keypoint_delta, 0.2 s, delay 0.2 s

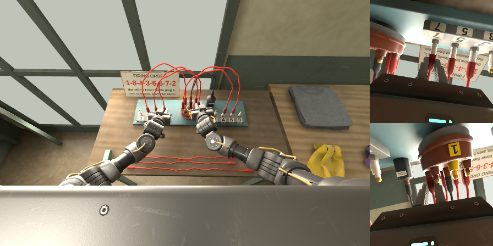R 77 695 513, -11 43 90, -99 -1 -11, 16. L -115 722 496, 12 50 86, -99 -1 14, 16. Base. Head 0 60. Camera 817, 0 87 50, 100 0 0

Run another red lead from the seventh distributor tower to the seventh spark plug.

R500498499515501501485500498 L500499499485498502515499498 B500500500
